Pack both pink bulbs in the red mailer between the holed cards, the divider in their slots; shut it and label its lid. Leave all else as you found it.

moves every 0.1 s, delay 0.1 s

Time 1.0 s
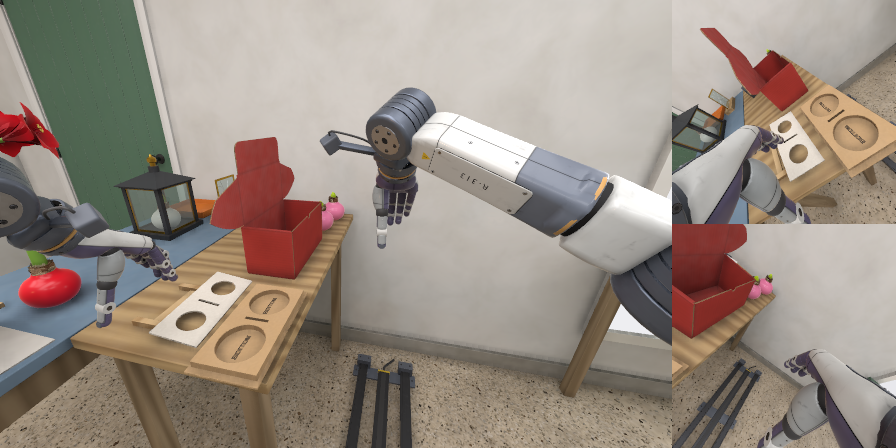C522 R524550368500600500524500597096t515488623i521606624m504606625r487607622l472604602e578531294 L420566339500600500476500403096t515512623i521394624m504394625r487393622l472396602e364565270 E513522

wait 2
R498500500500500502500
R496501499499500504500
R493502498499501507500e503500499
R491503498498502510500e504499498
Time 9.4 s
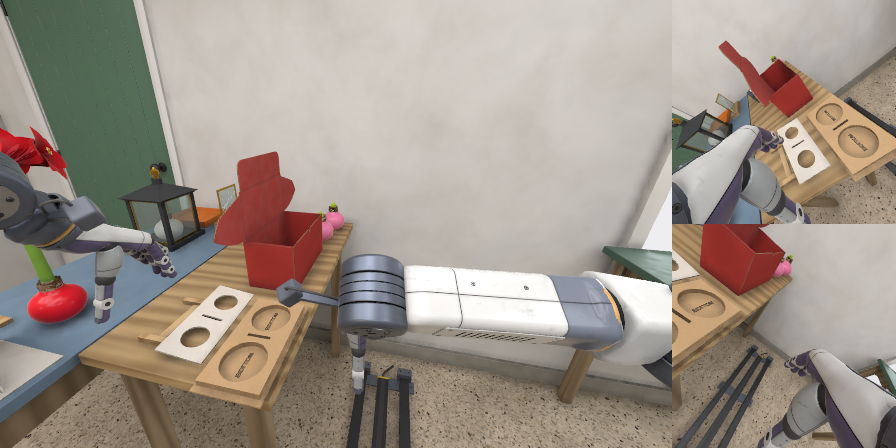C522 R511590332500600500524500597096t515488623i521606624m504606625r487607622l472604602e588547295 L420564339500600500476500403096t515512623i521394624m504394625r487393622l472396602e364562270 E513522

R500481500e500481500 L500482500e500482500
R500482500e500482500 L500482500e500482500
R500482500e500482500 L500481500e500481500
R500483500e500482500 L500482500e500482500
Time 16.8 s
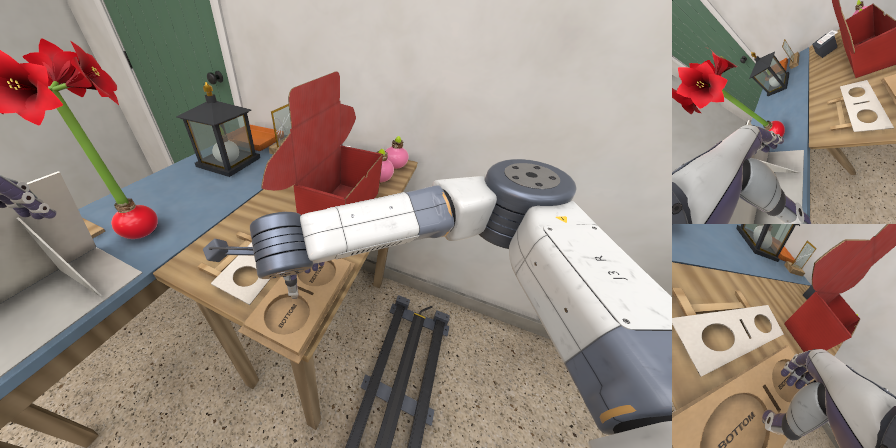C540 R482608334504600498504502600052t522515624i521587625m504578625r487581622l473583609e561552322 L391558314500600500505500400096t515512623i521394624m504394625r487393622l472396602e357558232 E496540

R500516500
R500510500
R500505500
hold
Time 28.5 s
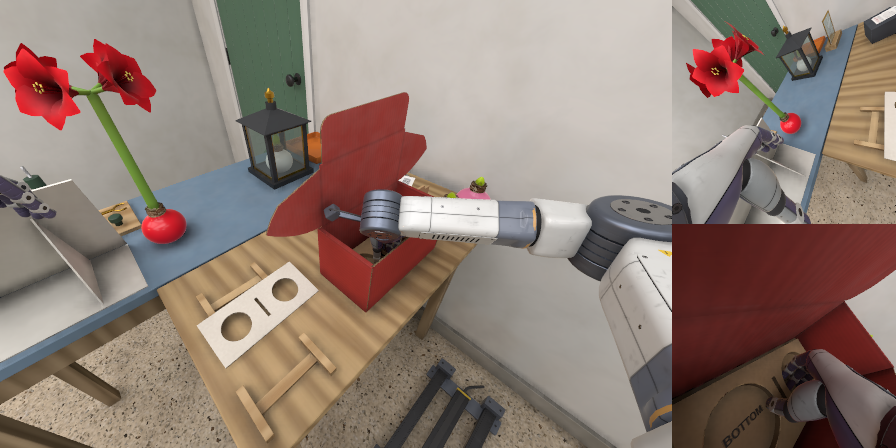C540 R528618361506600495537502593030t525531626i521582626m504570627r487581622l473583609e595559312 L391558314500600500505500400096t515512623i521394624m504394625r487393622l472396602e357558232 E496540

Rt503494499i500502500m500501500
Rt499492500i500499500
Rt496490500i500498500
Rt495493500m500501499
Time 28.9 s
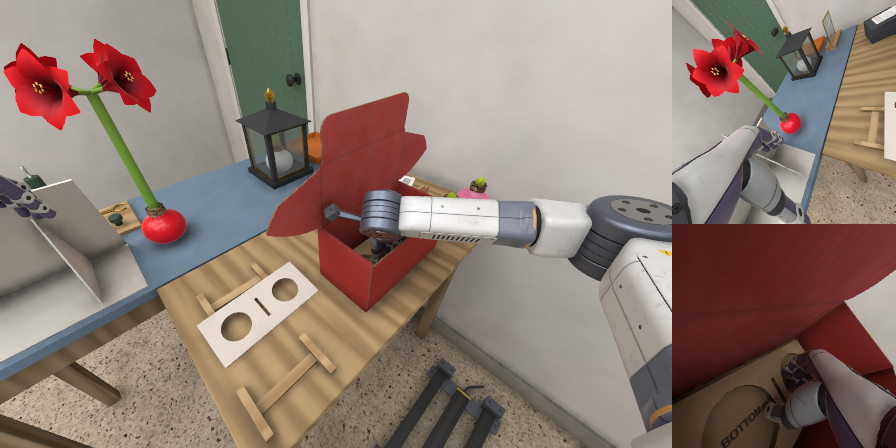C540 R528618361506600495537502593040t528523626i521585626m504571627r487581622l473583609e595559312 L391558314500600500505500400096t515512623i521394624m504394625r487393622l472396602e357558232 E496540

Rt495495499m500501499
Rt497499499i500501500
Rm500501499
Rt499501500
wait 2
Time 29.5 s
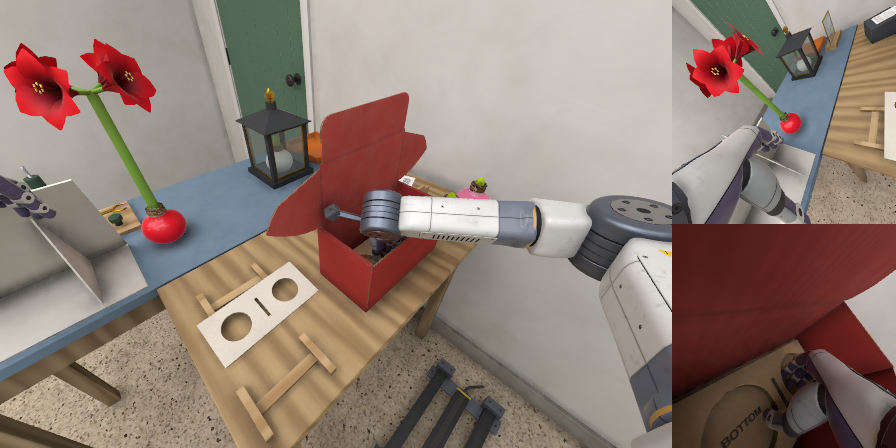C540 R528617361506600495537502593045t522518625i521584626m504572625r487581622l473583609e595559312 L391558314500600500505500400096t515512623i521394624m504394625r487393622l472396602e357558232 E496540

R500493500t493505499i500489499m500495500r500488500l500487500
R500485500e501490500
R500472500i500488500m500496500r500493500e503484500
R500462499t498503500i500496500r500496500e502481499
R500452500i500496500e501478499
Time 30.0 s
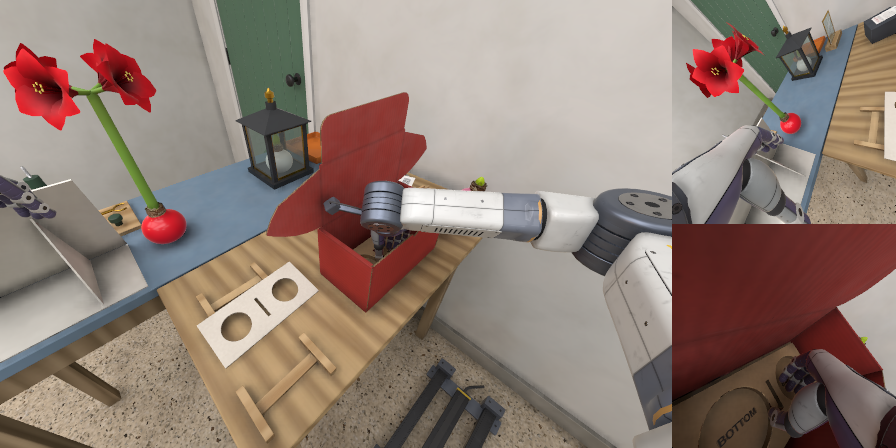C540 R528612361506600495537502593033t516523624i521574625m504567625r487570622l473570609e595556312 L391559314500600500505500400096t515512623i521394624m504394625r487393622l472396602e357558232 E496540

R500448500t500503500i500496500e499475499
R500446500i500498500m500499500e499473498
R500447500500498500500t501507499i500496500m500498500e499473497
R505456501501492501500t500502500i500499500m500499500
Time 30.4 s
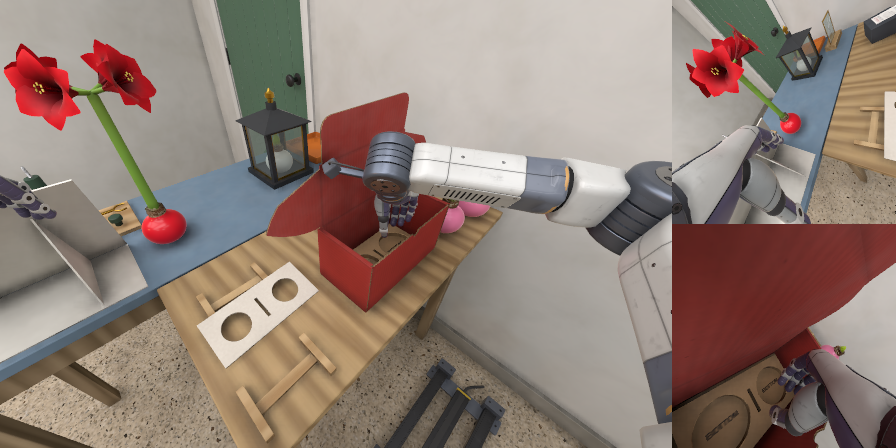C540 R528591361506600495537502593028t515525624i521569625m504567625r487568622l473570609e595546311 L391559314500600500505500400096t515512623i521394624m504394625r487393622l472396602e357558232 E496540

R511465503503485501500t500506499i500497500m500499500
R518471505504482502500t499497500i500500501m500502500
R522474508504482502500
R526474511504482503500t500496501i500501500
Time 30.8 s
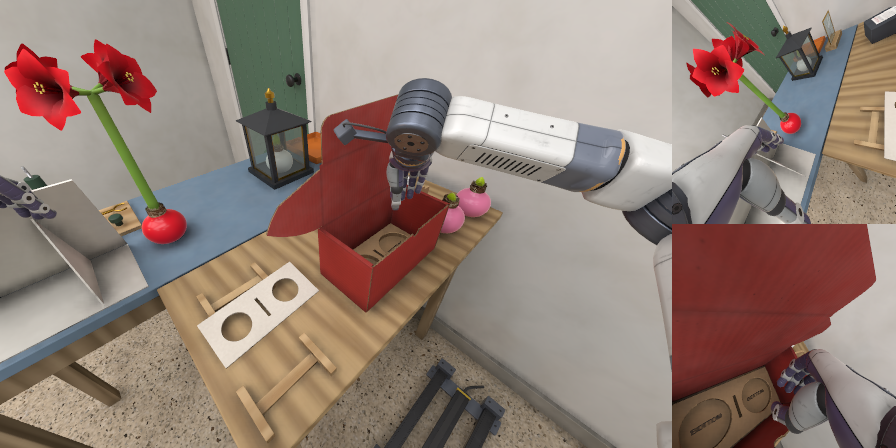C540 R532575362505600500520499598021t515530624i521567625m504566625r487568622l473570609e602540306 L391559314500600500505500400096t515512623i521394624m504394625r487393622l472396602e357558232 E496540

R528476512504482504500
R531479514504482504500
R532482517505482504500
R532485519505482505500
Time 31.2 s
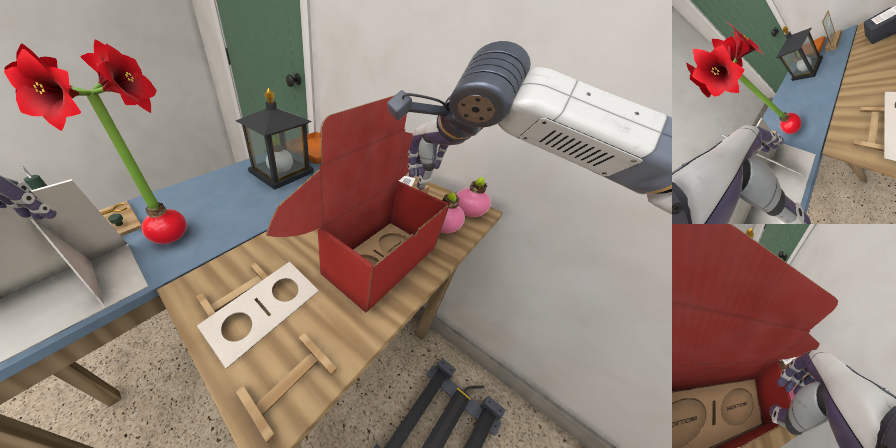C540 R544565367500600506494494600027t515526624i521567625m504568625r487568622l473570609e614542297 L391559314500600500505500400096t515512623i521394624m504394625r487393622l472396602e357558232 E496540

R532489521505482505500
R531497523505482505500e515510484
R529503525506482506500
R524511526506483506500
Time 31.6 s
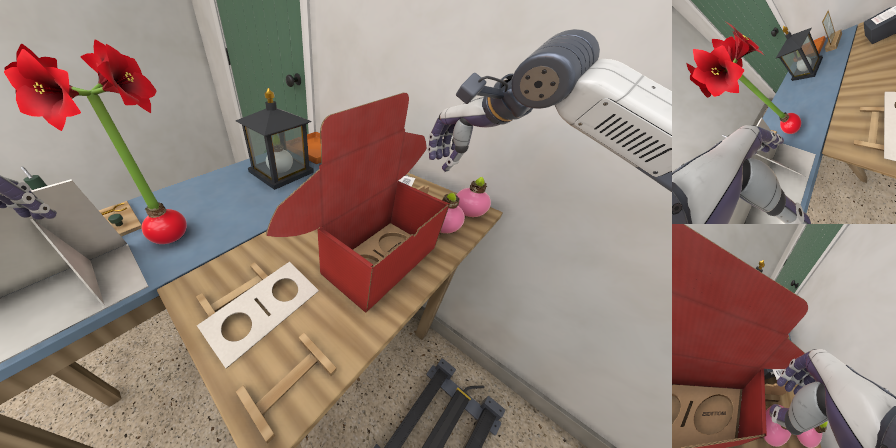C540 R556560375491599512469486594027t515526625i521567625m504568625r487568622l473570609e621546290 L391559314500600500505500400096t515512623i521394624m504394625r487393622l472396602e357558232 E496540

R519518526506483506500
R511527524505483506500
R504533522505483506500
R497540519505482506500
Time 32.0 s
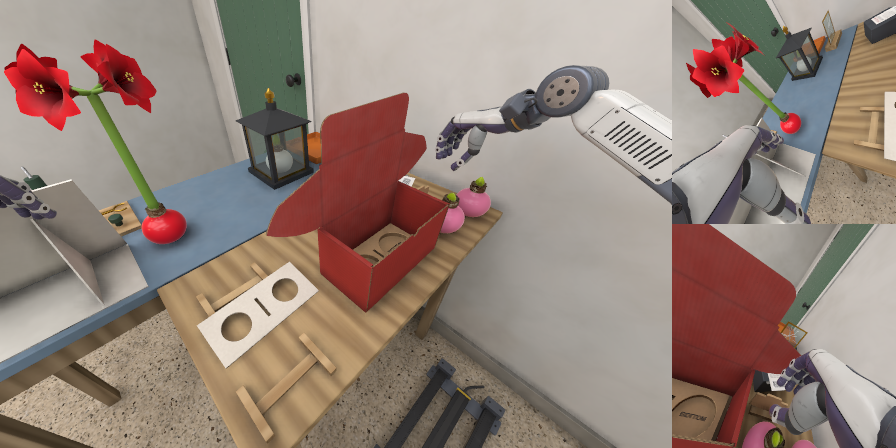C540 R564567386478596515449475582027t515526625i521567625m504568625r487568622l473570609e621553290 L391559314500600500505500400096t515512623i521394624m504394625r487393622l472396602e357558232 E496540

R491543516505482506500
R486543513505484506500
R484539510505486505500
R486530506503489504500e486517510
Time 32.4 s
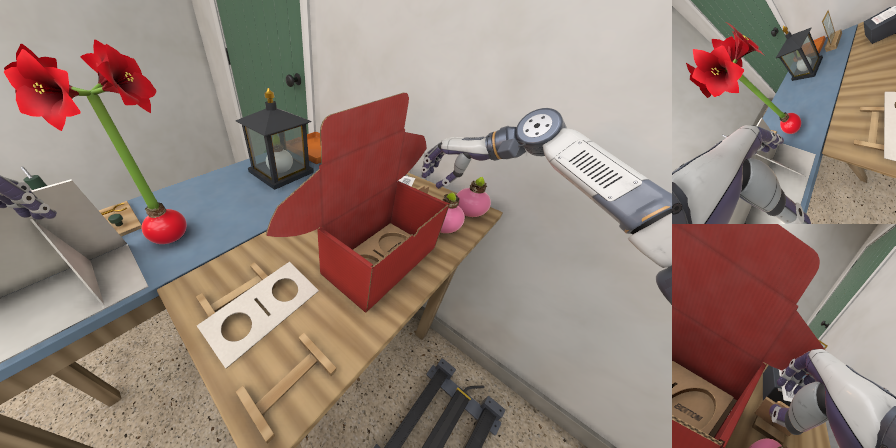C540 R560584393466593515433465565027t515526625i521567625m504568625r487568622l473570609e616564295 L391559314500600500505500400096t515512623i521394624m504394625r487393622l472396602e357558232 E496540

R491520503502493502500
R496509502501496501500
R498504500
hold
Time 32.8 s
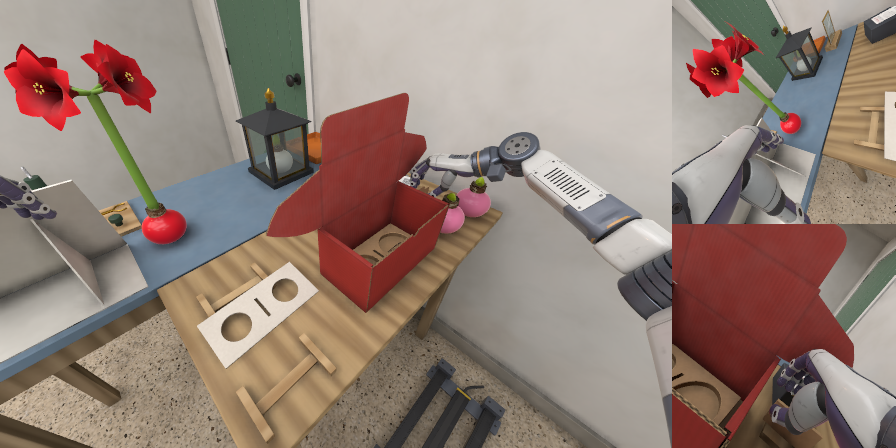C540 R556593395461591514427460556027t515526625i521567625m504568625r487568622l473570609e611570299 L391559314500600500505500400096t515512623i521394624m504394625r487393622l472396602e357558232 E496540

hold
hold
R502503506500501500500
R503507513
